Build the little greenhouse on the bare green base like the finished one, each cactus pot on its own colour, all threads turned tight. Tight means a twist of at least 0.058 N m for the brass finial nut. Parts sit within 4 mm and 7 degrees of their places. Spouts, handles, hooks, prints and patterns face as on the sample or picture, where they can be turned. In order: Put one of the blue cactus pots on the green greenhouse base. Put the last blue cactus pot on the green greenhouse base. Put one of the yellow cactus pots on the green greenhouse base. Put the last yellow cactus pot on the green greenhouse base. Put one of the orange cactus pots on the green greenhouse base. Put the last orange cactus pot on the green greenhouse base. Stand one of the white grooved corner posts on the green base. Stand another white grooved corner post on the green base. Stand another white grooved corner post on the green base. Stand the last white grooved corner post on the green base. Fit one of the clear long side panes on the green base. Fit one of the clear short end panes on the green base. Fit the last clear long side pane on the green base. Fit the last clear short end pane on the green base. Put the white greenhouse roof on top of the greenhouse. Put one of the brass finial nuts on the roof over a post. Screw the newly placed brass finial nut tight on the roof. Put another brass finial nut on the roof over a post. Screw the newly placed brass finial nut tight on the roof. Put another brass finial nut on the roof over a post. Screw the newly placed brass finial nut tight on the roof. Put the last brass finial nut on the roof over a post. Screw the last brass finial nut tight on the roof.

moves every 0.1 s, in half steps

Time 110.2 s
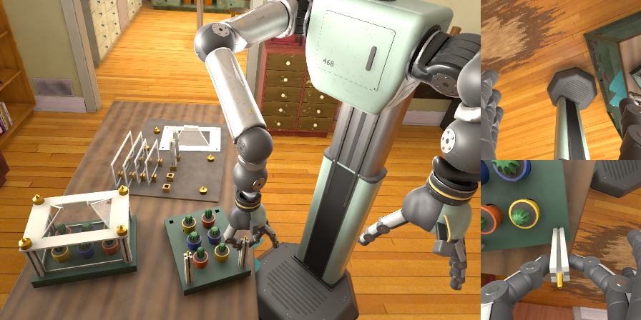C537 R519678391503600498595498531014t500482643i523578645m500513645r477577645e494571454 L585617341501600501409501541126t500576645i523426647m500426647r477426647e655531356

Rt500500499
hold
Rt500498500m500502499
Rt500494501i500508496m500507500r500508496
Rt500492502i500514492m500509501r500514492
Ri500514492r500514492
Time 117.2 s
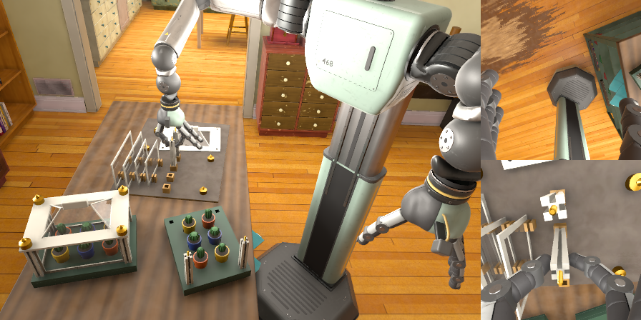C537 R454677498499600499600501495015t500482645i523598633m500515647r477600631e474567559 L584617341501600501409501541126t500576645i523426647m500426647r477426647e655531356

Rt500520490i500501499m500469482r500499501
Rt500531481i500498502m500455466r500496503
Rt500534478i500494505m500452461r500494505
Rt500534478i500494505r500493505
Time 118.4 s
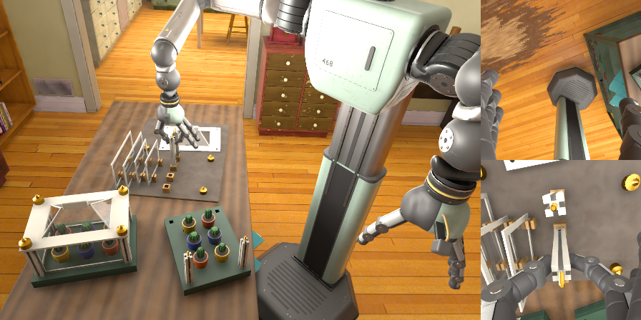C537 R454673498499600499600501496010t500485644i523585642m500513646r477586642e474566560 L584617342501600501409501541126t500576645i523426647m500426647r477426647e655531356

R511454446500490500500
R514470420500486500500i500497501
R511482405500484500500i500496502
R513488400502482499500i500495502
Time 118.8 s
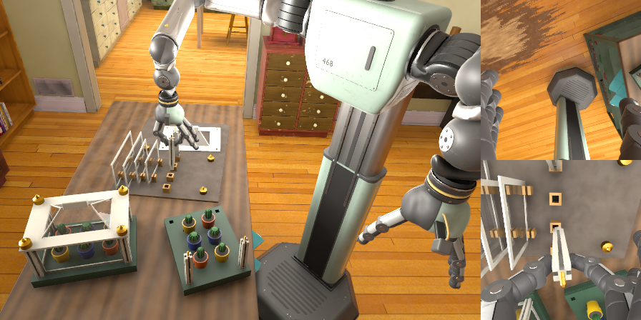C537 R456666482500600499600501505010t500486644i523582643m500513646r477584643e469563548 L584617342501600500409501541126t500576645i523426647m500426647r477426647e655531356

R517490402499482498500
R517492402499484498500e480492404
R516492404500484500500e485488397
R514494405500484500500
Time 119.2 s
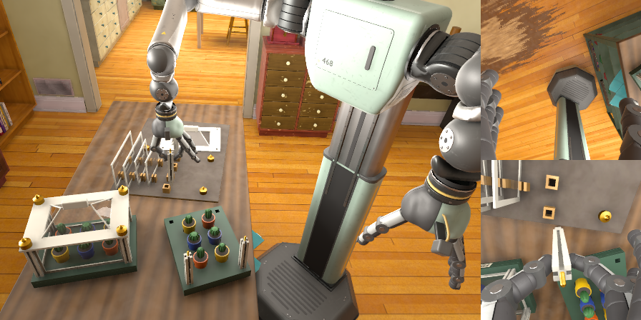C537 R459665462501600499599499516010t500486644i523578645m500513646r477584643e464561527 L584617341501600500409501541126t500576645i523426647m500426647r477426647e655531356

R516498404499482498500
R514500405499484498500
R512500412498484501500
R512502425498486501500
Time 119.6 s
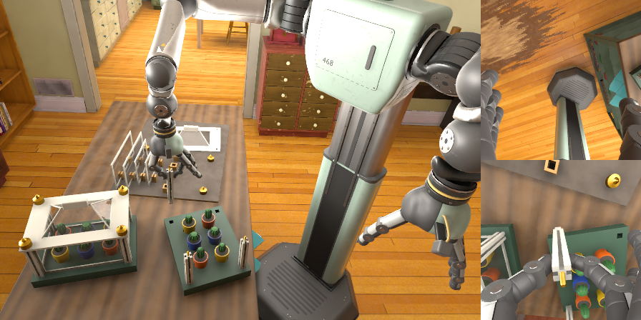C537 R462665439502600499595499530010t500486644i523578645m500513646r477584643e465562507 L584617341501600501409501541126t500576645i523426647m500426647r477426647e655531356

R510508441500490500500
R506514459499492498500
R504516476
R501516494498498501500
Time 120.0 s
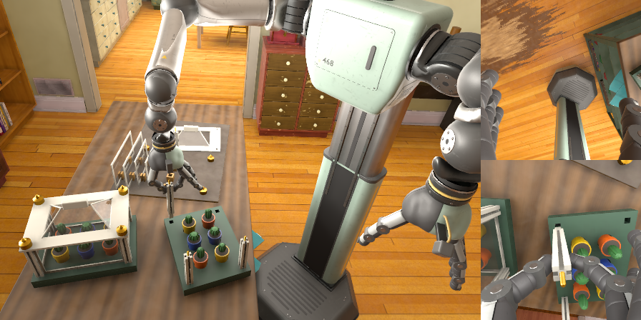C537 R464668428502600499593498536010t500486644i523578645m500513646r477584643e467564496 L585617341501600501409501541126t500576645i523426647m500426647r477426647e655531356

R500512503
hold
hold
hold
hold
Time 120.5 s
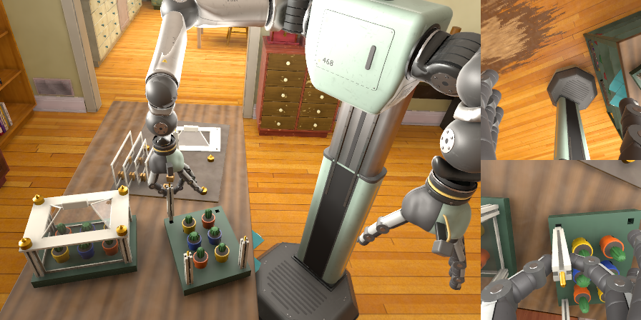C537 R464669428502600499593499536010t500486644i523578645m500513646r477584643e467565496 L584617341501600501409501541126t500576645i523426647m500426647r477426647e655531356

hold
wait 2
R498502504502500499500
R495508504502500496500
R498510504502500496500
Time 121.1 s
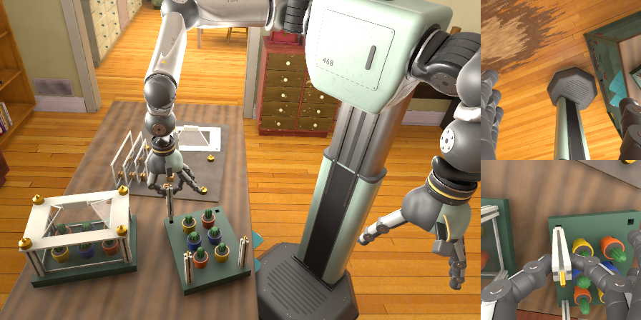C537 R463670429503600500593497536010t500486644i523578645m500513646r477584643e467565495 L584617341501600501409501541126t500576645i523426647m500426647r477426647e655531356

R500510503
R500510503502498499500
R501510504
R501510504
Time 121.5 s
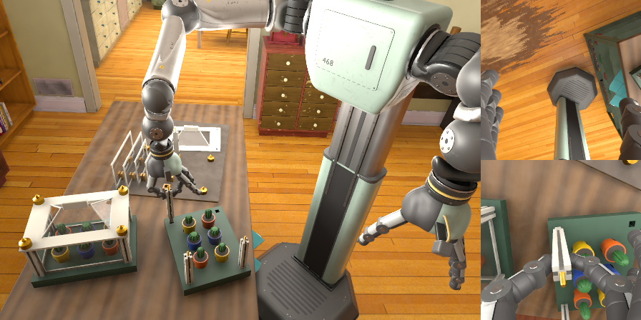C537 R463673429504600501593496537010t500486644i523578645m500513646r477584643e468567494 L584617341501600501409501541126t500576645i523426647m500426647r477426647e655531356

R500508503
R501508504
Rt500532481m500451461
hold
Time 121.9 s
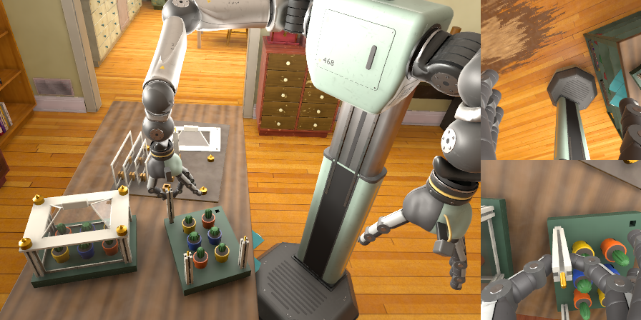C537 R463673428504600501593496537010t500486643i523578645m500513646r477584643e468567493 L585617341501600501409501541126t500576645i523426647m500426647r477426647e655531356

hold
R499500506
R499494506
R501490504e502488496
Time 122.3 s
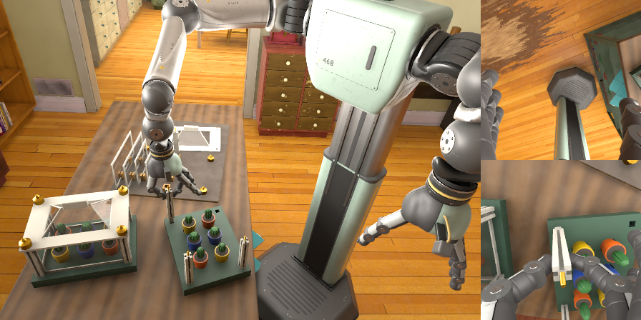C537 R463673429504600501593496537010t500486644i523578645m500513646r477584643e468567494 L584617341501600501409501541126t500576645i523426647m500426647r477426647e655531356

R501486504
hold
R502494503
hold
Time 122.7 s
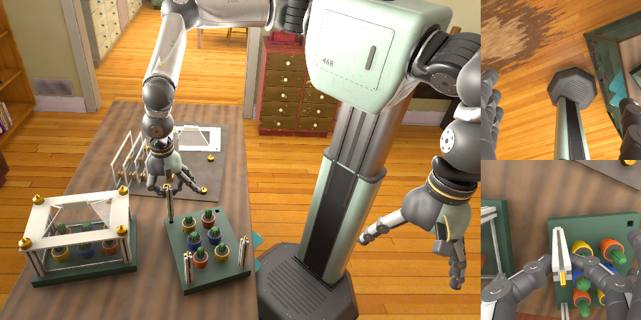C537 R463671429504600501593496537010t500486644i523578645m500513646r477584643e468565494 L584617341501600501409501541126t500576645i523426647m500426647r477426647e655531356

hold
R498502501
R500506500499502498500
R501508502
